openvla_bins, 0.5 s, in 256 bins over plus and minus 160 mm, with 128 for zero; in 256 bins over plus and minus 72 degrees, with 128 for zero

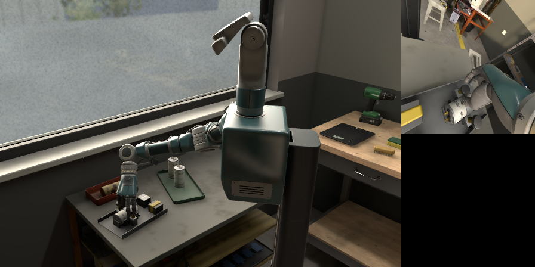R -273 303 1570, -2 92 40, 3 40 -92, 35, tips 15 22 125, 24 72 125, 6 72 125, -10 40 65, -22 39 60. Base. Camera 1800, 1 -92 -39

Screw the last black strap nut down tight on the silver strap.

128 130 129 128 79 106 93 128 128 128 128 128 128 128 128 128 128 128 128 128 128 128 128 128 128
